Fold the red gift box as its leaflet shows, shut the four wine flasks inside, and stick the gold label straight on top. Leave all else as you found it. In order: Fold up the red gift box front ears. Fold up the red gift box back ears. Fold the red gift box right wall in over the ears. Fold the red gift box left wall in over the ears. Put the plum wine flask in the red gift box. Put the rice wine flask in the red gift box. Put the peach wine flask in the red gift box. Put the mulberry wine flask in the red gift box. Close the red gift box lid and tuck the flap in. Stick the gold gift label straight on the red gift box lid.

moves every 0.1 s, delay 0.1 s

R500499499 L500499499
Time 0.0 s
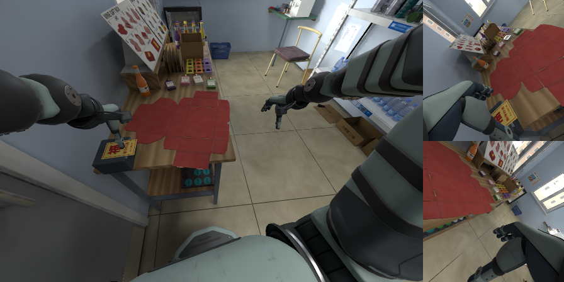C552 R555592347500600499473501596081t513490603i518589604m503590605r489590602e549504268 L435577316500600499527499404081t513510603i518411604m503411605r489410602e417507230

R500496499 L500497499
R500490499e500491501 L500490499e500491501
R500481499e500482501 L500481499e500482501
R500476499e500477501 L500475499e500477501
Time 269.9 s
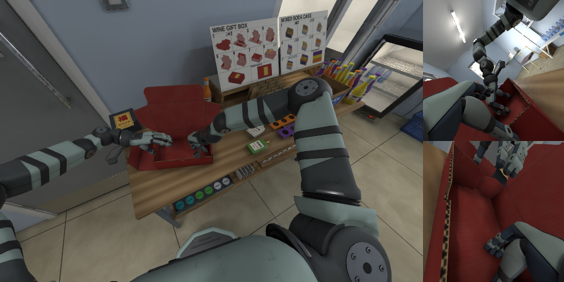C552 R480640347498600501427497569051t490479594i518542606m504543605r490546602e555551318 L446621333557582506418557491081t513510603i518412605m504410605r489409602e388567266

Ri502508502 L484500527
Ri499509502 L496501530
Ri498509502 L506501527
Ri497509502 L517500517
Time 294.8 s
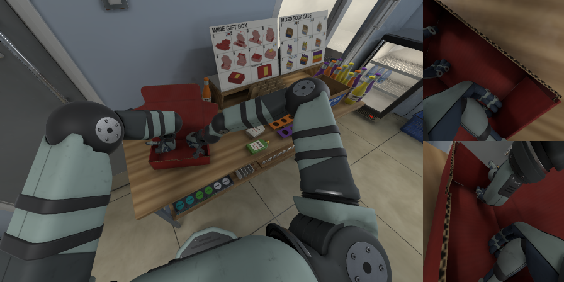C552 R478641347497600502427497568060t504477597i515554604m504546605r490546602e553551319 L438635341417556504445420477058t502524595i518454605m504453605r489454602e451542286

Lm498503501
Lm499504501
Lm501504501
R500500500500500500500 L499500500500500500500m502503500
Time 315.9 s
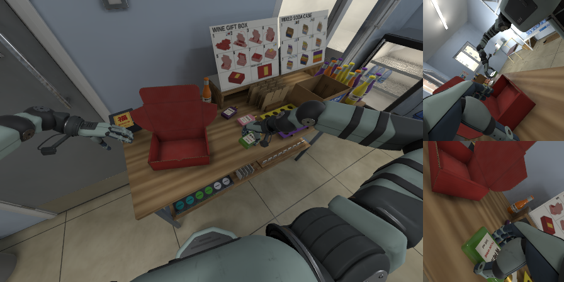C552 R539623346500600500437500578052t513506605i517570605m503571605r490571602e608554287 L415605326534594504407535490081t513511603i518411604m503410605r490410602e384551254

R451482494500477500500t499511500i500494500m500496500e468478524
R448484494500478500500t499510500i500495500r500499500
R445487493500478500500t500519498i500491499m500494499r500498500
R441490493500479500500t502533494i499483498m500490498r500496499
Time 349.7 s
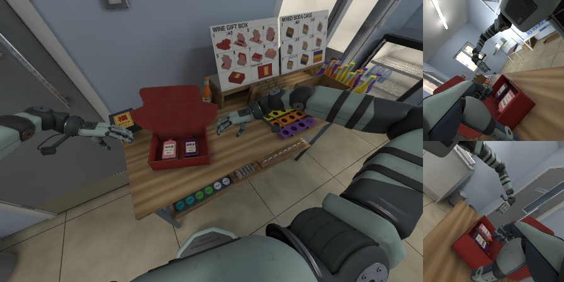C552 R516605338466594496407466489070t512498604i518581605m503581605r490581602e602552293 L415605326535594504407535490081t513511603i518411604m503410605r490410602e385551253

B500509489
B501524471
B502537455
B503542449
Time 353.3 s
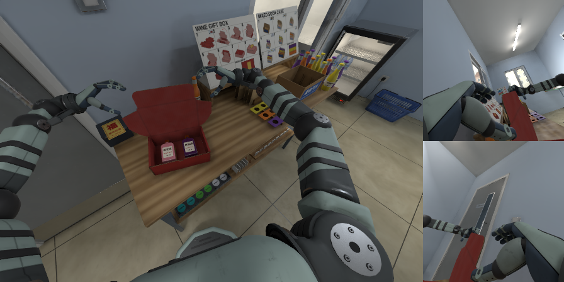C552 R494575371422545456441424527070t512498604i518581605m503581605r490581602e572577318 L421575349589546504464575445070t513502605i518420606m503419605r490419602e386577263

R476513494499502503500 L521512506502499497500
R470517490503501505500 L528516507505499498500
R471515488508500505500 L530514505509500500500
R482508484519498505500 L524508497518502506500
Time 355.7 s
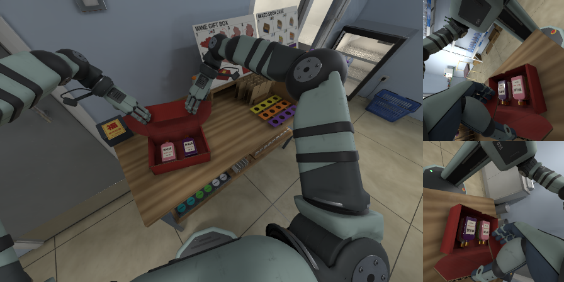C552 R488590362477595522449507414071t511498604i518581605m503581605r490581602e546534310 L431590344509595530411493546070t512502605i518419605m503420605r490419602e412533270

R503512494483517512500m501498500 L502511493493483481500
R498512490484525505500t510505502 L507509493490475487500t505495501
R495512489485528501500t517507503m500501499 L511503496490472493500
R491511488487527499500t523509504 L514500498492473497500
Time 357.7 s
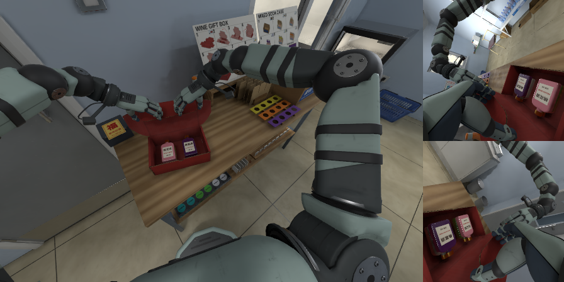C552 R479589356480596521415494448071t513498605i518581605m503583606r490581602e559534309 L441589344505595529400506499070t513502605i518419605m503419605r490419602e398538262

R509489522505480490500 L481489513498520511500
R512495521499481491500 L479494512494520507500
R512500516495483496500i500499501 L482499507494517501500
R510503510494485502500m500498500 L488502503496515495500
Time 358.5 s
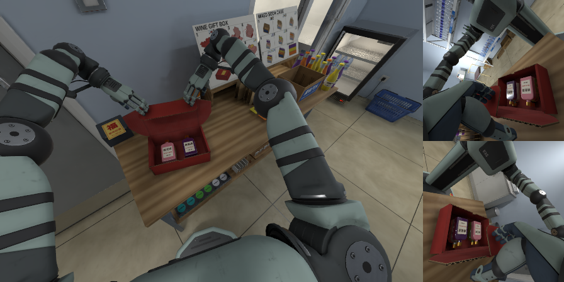C552 R486586368473596507449492415071t513498605i518582605m503580605r490581602e535551317 L429586350519596520411508545071t513502605i518419605m503419605r490419602e418547282

R504505498496500504500m501498500e486522502 L496509495498501486500e504541514
Ri500498500e495508500 L499504495499500494500e502523506
Ri500498500 L502501495e500510502
R502501496i500498500
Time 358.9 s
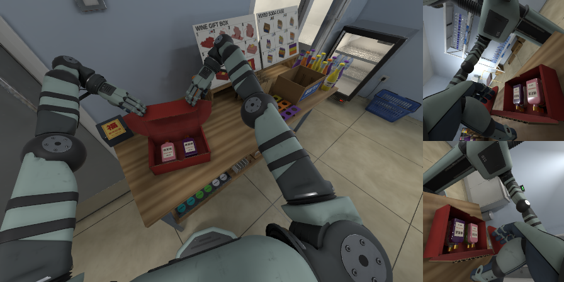C552 R487587368468595502450485415070t513498605i518581605m503580605r490581602e530561318 L428588350535592517415523547071t513502605i517419605m503419605r490419602e420562287

hold
Li500501501
hold
Ri500499501
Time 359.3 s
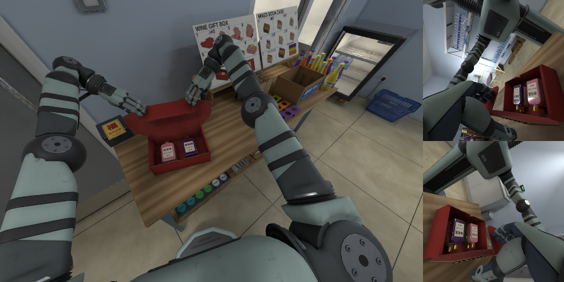C552 R487587368468595502450485415070t513498605i518580605m504580605r490581602e530561318 L428588350535592517415524547071t513502605i517419605m503419605r490419602e419563287

Rm500499500 Li501502500
R501502497501500500500e506497501 L501502497501500502500e494497498
R502506496503500501500e525484503 L500506497503500505500e476487488
R502510493504499502500e538476500 L503507493505500506500i500501500e466478477
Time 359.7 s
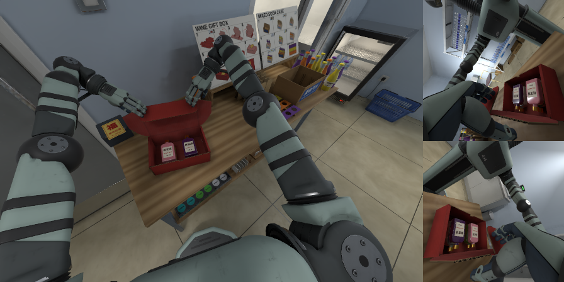C552 R487588368468595503450485414070t513498605i517580606m504580605r490581602e530560318 L428589350533593518414522547070t513502605i518419605m503419605r490419602e418562286

R503512490505499503500e534479499 L505507490506500505500e472478477
R502512489503502503500i500500499m500499500 L505508490505497503500e480482481
R503510489498510504500 L505506489501489498500i500499500
R502505487494519504500i500501500 L507503488497481494500
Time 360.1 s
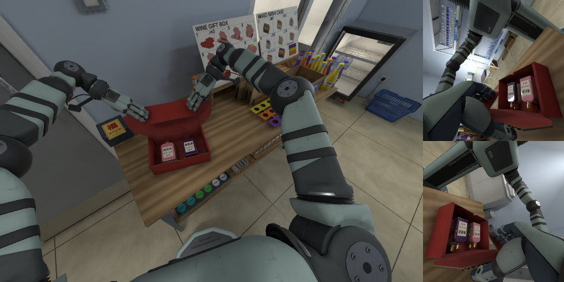C552 R487592365464593507449487415070t513498605i517579605m503581605r490581602e545550318 L429592347527593525412514545070t513503605i518420605m503419605r490419602e406552278

R498501484492525500500 L510501487494475496500t500499500
R494499482493528497500i500501500m500498501 L514500488492473498500
R491500483494527497500 L516500490493474499500r499500500
R489500484496524498500t502504501r498498501 L518500493495476499500t503496501
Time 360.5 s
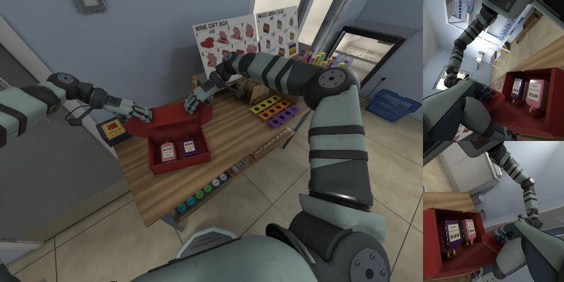C552 R486593359467594510423480440073t511495604i518580605m504580605r491583601e561543314 L433593343523594526403521510073t511505604i518419605m503419605r491418602e398542265

R487500486497520499500t503505501m499500500r498497501 L519500495497480499500t503495501
R485501488499516499500t503506501m499501500r497497501 L519501497499485499500t504494501r498501501
R483501490499507498500t504506501 L519501500499493501500
R484502493499501496500t504507501 L517501502498500503500t505493502
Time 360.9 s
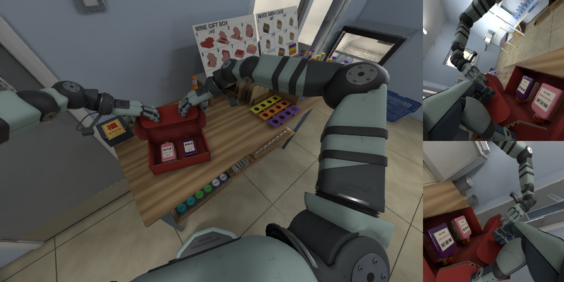C552 R482593354471595515411479461073t511495604i518581605m503580605r491581602e567539310 L439593341517595527403522486073t510505604i518419605m503419605r490419602e397534258

R489502497500499497500t504507501 L510500503498502502500t505493502
R495501499t503507501 Lt504493502
Rt503508501r498500500 Lt503492501
Rt503509502r498501500 L502500499t502492501r501500500
R499501497500498501500 L502500497501502499500t500493501i500502500m500502500r501502500
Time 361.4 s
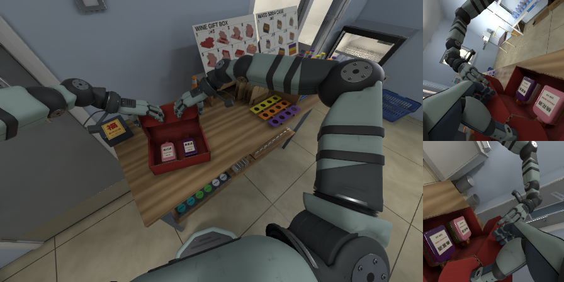C552 R478593353474595515410481461073t513495604i518581605m503581605r489580602e564538310 L443593342514596525403519485072t514504605i518419605m503419605r489419603e400533260

R501503491502495505500t503510502 L504502490505505497500t499488501i499506500m500504500r501505500
R504506484505492509500 L505504483510508495500t499498500i500499500m500499500r500501500
R507508478507491511500t501512501r500501500 L506507478513510494500i500498500m500498500r500498500
R508511476509490512500t500512501r501501500 L506510476514511495500t499497500
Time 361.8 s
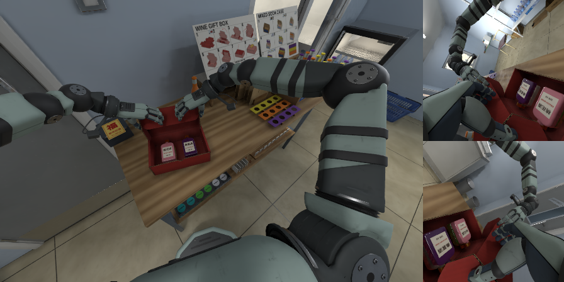C552 R479594350467593516413477456074t515495604i518581605m503581605r488581602e569540310 L444594338519593531403523491069t514504604i517423606m503422605r490422602e397534257

R508514476510490510500t500513501r502500500 L505514476514510497500
R506513479509491508500t500513501 L504513479512508499500t499494501
R502508487505494505500 L503508487507505500500t498493501
R499503494t500513502 L502503495503503500500
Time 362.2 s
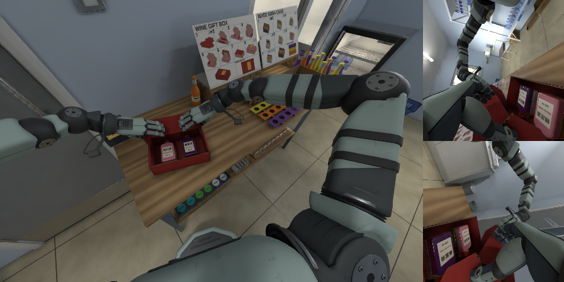C552 R482599341453585523423473443072t514496604i518581605m503581605r489581602e578543307 L446599330528585544404528508073t513505604i518420606m503419605r489420603e391535250

Lt499492501
Rt499513502 Lt500491502
R498503495502498501500 L502502497502502500500t500490502
R500511488507496501500 L503511490506505503500
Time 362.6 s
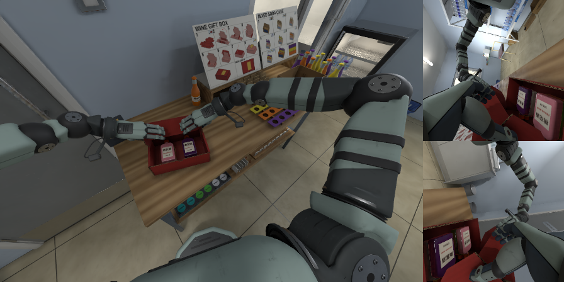C552 R483600340452584524424473441072t514497604i518581605m503581605r490581602e579543307 L446600328528584546404527510073t512506604i518420606m503419605r489420603e391535250

R501520481512494501500t499514501 L504519483511508506500t500489502
R502525480514493501500 L505524481512508507500t500489501
R502526482513493501500t499515501 L505525484511506506500t499489501
R500525486511495499500 L505524488509505506500t499489501
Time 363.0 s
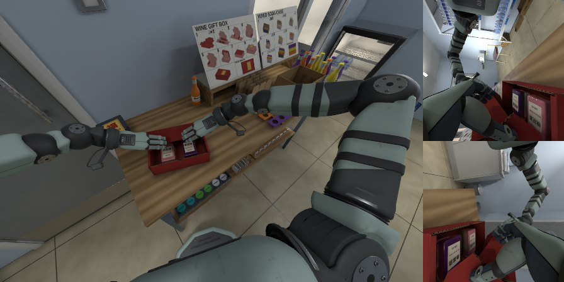C552 R484607335450580533427482434072t513496604i518581605m503581605r490581602e581543306 L447606323526580553404519519072t513504604i518420606m503419605r489419603e390534248

R499520490508496498500t499516501 L504520491507504506500t499489501
R498511494 L503511495
Rt498516501 Lt498489501
R497500497500498501500t498516501 L502500499
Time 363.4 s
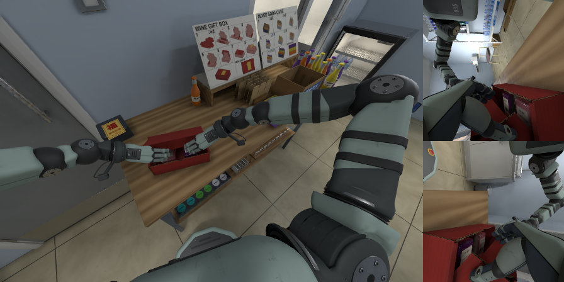C552 R485614331451577540430492429072t514497604i518581605m503581605r490581602e581543306 L448614319522577560403510524071t513503604i518420606m503419605r490419603e391534249

Rt498517501 Lt498489501
R499499499 L500499499t498488501
R507498501498499504500 L492498496500501497500
R513497502497499505500t498517501e517513497 L486497495501501495500
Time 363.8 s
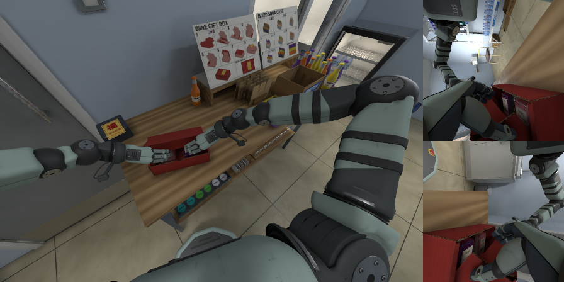C552 R486615331450577540430491429070t513499605i518581605m503581605r490581602e582544306 L447614319523577560403510524069t512501605i518420606m503419605r490419603e391534249

R510498501t499513500 L489497496501501496500e490510493
Rt500506500 Lt501497500e495506498
Rt500501500 Lt501500500
Rt500497500 L500500500t501503500
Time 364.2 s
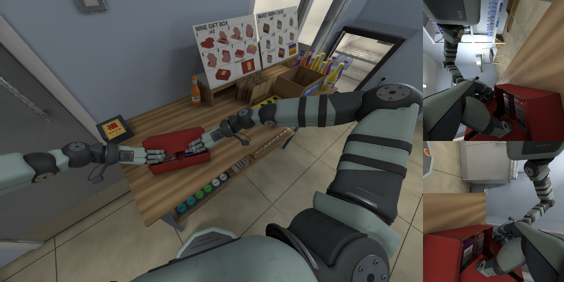C552 R489614332447576538431486429058t511510605i518581605m503581605r490582602e587547305 L444614318527575560404514525061t511493605i518420606m503419605r489419602e388537246

Rt500495500 Lt501504500
Rt501493500 Lt501506500
Rt501493499m501499500 Lt501506499
Rt501494499r500498500 Lt500505499
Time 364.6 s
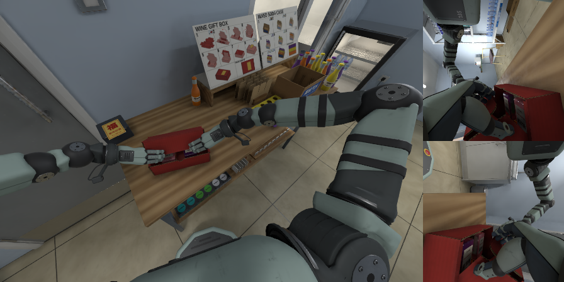C552 R489614332446576537431486429065t512504605i518581605m503581605r490582602e587547305 L444614318527575560404514525066t512498605i518420606m503419605r490419602e387537246

Rt500495499
Rt500497500 Lt500502500
hold
Rm499500500 L499499500500500501500
R502496502508494490500 L497495502501506513500
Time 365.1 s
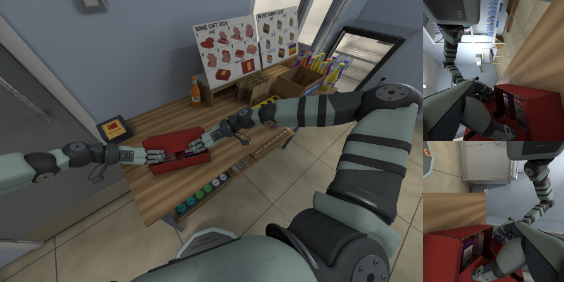C552 R489614332446576537431486429070t512498605i518581605m504581605r490582602e587547305 L444614318527575560404514525070t512502605i518420606m503419605r489419602e387537246

R504491505518486476500 L493489504502514530500
R505486507522480468500 L491484505501520539500
R506485508520479467500r500498501 L491483505499521538500
R504484508517478467500r500500501 L492483505497522537500
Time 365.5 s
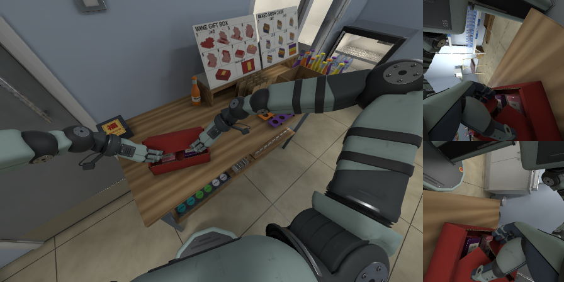C552 R491611334461580545446519418070t512498605i518581605m503581605r490581602e575533303 L441610320510581558411481541070t513502605i518420606m503419605r490419602e401523249

R502485507515477466500 L494484505494523537500
R493488503510485473500 L505488506494515528500
R482493496505498484500 L518494507496503516500
R477502490499514503500r500500499 L524503504501487497500
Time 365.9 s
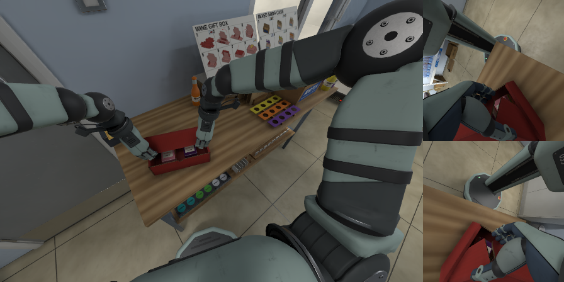C552 R492605338483583553488552415070t512498605i518581605m503581605r490581603e547517294 L438604322486583554445448566070t513502605i518420606m503419605r490419602e430512255

R480511487494527521500 L522511500506473479500
R487515488494529525500 L516514497508470475500e449512493
R493513490496524518500t500504501 L511513496506475483500e465511495
R497509493498515509500t501505501 L506508497503485492500t500499500r499501500e484506499
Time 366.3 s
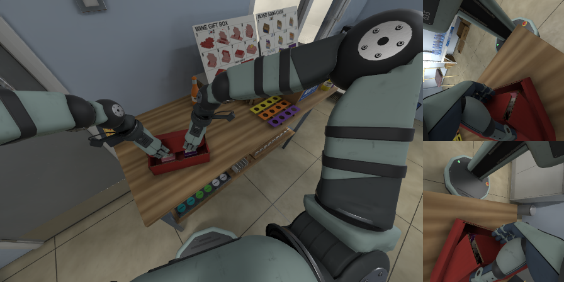C552 R484608334485583554455543422074t512494604i518581605m503581605r490582602e553521299 L447608323485583553420458544071t512503605i518420606m503419605r490418602e422514254

Rt502506501 L502503498502494497500t501498500e494503501
Rt503508501 Lt502497500r498503500
Rt504509501r499499501
R500500499t504510501r499498501 Lt502496501
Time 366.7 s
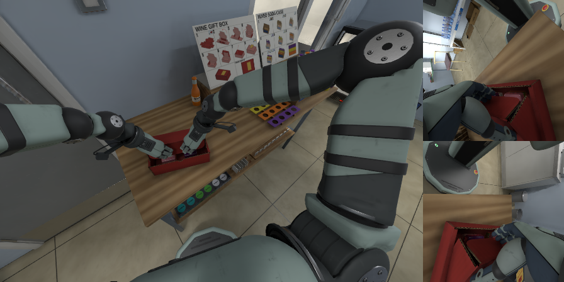C552 R483611332486583555441538428075t510494603i518581605m503581605r490582602e557523301 L448610322484583554413463531072t511504604i518420606m503419605r491417602e417516254

Lr498504500
Rt504509501
Rt505509501
Rr499497500 Li500499499r498504501
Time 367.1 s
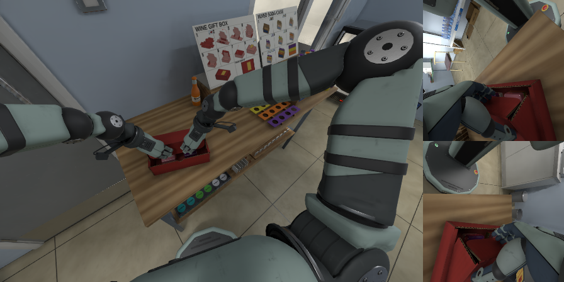C552 R483611332486583555441538428072t511497604i518581605m503581605r490582602e557523301 L448610322484583554413462531070t512502604i518420606m503419605r490418601e417516254

R500505496500501500500t505506502i500503500m500503500r498500500e500505504 L501504498500499500500t502501501i500497500m500497500r498501501
R501512493502502499500t505505502r498501500 L502512494501498502500
R502516491501501500500 L503516492501498501500t502501500m500498500r499500501
R503516492500499502500t505506502r499502500 L502515492501500498500t501500500
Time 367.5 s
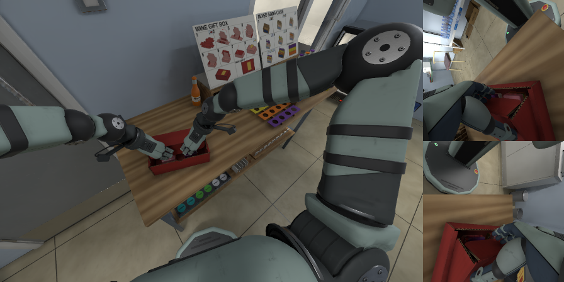C552 R484613331487582556441539429075t512496604i518583605m503583605r489582602e557524301 L448612321482582554413461531074t513504605i518417605m503417605r489417602e418516254

R502513492495498510500 L502511493501501488500t501500500r499500501
R501507492488498521500 L503506493501501476500t501500500
R500504493483500523500 L503503495499499472500t501500500
R500504495481502518500t504506501r500499500 L502503497495497475500
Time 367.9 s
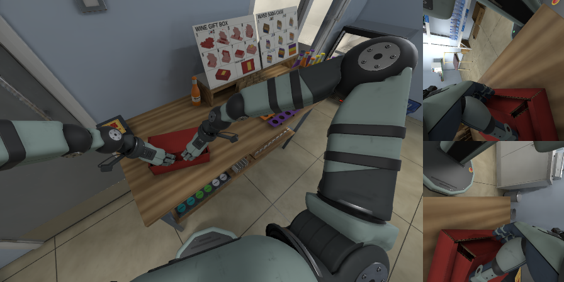C552 R484617328474583550437525426076t513495605i518584605m503584605r489585602e565530305 L450617318497583555408476531076t513505605i518417606m503416605r489415603e409521255

R499505497480504513500r501499500 L501505498490496479500t499500500r500501500
R499506499479505510500 L501505499487495481500r501500499
R499506500481505507500t502502500r501500500 L501505500488495484500r501499499
R499507501485504505500t501501500 L501506501491496488500
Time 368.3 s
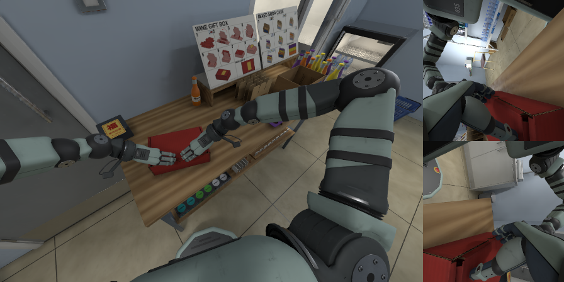C552 R483619326459587528431490428073t515498605i518584605m503584605r489584602e574543309 L452619317521587545404510526075t513505605i518417606m503416605r488417603e396534255

R500505500491502503500t501500500 L501504500495498493500
Rt501500500
R501503500499500501500t502500500 L500501499t501500500
hold
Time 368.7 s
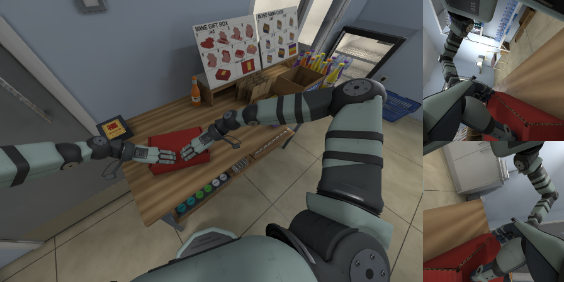C552 R482621326455588518429477433074t512497605i518584605m503584605r489584602e576548311 L452620318530587538405523520076t511505605i518417606m503416605r489416602e392539257

Rt503500500
Rt503499500 Li500499500
Lt501501500i501498500m500499500r500508500
Rt503498500 Lt501503499i501496499m501497500r501533493
Lt502505499i502496499m502495500r502547473
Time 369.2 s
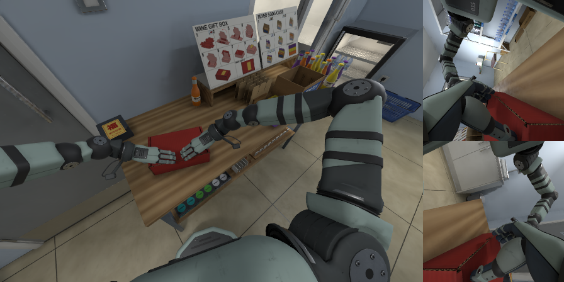C552 R482621326455588518429477433074t512497605i518584605m503584605r489584602e576548312 L452620318530587538405523521077t511505605i518415605m503416605r489421602e392540257

Rt504497500 Li501496499m502495500r502539460
Lr502518462
Lt502503499
Rt504496499 Lt502503499
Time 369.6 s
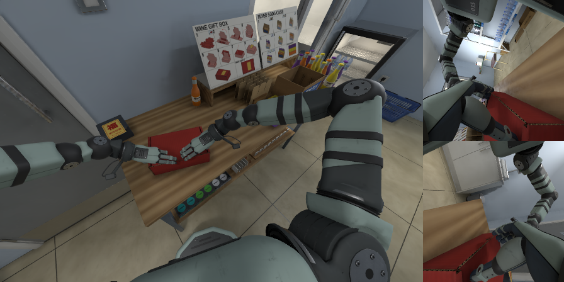C552 R482621326455588518429477433074t512497605i518584605m503584605r489584602e576548312 L452620318530587538405523521081t511508604i520410604m505411605r491466561e392540257

Ri500499500r500499500 Lt502500500i500501500m500501500r500500497
R501501501499502500500t501500499i500496500m500496500r500496500 L498497499499497498500t502494501i500504501m500504500
R501497502497505499500t501504500i500492500m500493500r500492500 L493491498499493495500t501490501i500507501m500507500
R502491503495510497500t500508500i500490500m500490500r500490500 L487486497500488490500t501488501i500509501m500510500
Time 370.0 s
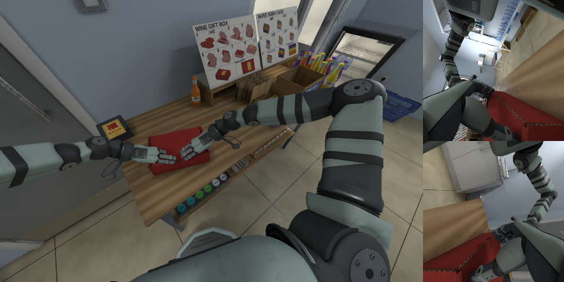C552 R482620326456588518428477435071t512497605i518581605m503582605r490582602e576548311 L452620317530587538405525518080t512506604i520413605m505413605r492466556e392540256

R502484504494515495500t500510500i500490500m500489500r500489500 L482483497501484486500t500488500i500510500m500511500
R501484507493518494500t500510500i500489500m500489500r500489500e504493495 L478487501501481484500t500489500i500510500m500511500
R499489512492520494500t500510500i500489500m500489500r500489500 L476495506500479484500t500489500i500510500m500511500
R499494517492520494500t500510500i500489500m500489500r500489500 L476502510500479484500t500493500i500511500m500511500
